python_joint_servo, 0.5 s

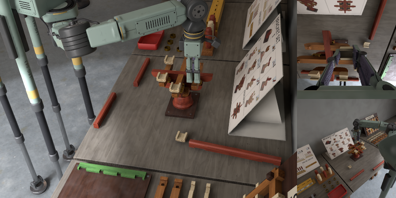R joints 43 110 -85 92 -70 94 32, 748 57 196, 0 0 -100, 33 -95 0, 33. Torso joints 586. Base. Camera 1242 -910 939, -46 64 -61, 84 53 -8
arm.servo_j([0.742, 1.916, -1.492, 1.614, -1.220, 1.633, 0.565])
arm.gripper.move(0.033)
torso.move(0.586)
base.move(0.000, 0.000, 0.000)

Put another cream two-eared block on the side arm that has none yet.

arm.servo_j([0.737, 1.912, -1.502, 1.633, -1.224, 1.618, 0.618])
arm.gripper.move(0.000)
